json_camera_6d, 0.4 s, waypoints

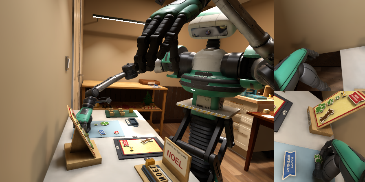R -259 222 825, -8 98 17, -14 16 -98, 12, tips 18 27 106, 18 65 108, 6 43 71, -10 40 64, -21 39 57. L 46 -50 329, -8 98 18, 71 -7 70, 96, tips 15 12 123, 21 -106 124, 4 -106 125, -13 -107 122, -28 -104 102. Base. Camera 382, 8 -98 -17
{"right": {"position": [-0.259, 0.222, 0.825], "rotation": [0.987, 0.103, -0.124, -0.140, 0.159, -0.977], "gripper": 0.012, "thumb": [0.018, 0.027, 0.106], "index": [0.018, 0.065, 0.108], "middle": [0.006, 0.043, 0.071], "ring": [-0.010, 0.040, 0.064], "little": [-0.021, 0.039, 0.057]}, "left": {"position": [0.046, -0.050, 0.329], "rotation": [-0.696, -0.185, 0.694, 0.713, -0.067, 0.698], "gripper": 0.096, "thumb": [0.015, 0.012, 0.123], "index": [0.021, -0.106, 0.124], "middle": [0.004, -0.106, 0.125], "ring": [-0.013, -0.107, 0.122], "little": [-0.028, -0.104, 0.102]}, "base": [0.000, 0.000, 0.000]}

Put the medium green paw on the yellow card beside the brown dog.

{"right": {"position": [-0.247, 0.199, 0.816], "rotation": [0.987, 0.099, -0.126, -0.141, 0.165, -0.976], "gripper": 0.000, "thumb": [0.018, 0.032, 0.104], "index": [0.019, 0.057, 0.106], "middle": [0.006, 0.043, 0.066], "ring": [-0.010, 0.040, 0.059], "little": [-0.020, 0.039, 0.054]}, "left": {"position": [0.046, -0.050, 0.329], "rotation": [-0.696, -0.177, 0.696, 0.713, -0.066, 0.698], "gripper": 0.096, "thumb": [0.015, 0.012, 0.123], "index": [0.021, -0.106, 0.124], "middle": [0.004, -0.106, 0.125], "ring": [-0.013, -0.107, 0.122], "little": [-0.028, -0.104, 0.102]}, "base": [0.000, 0.000, 0.000]}
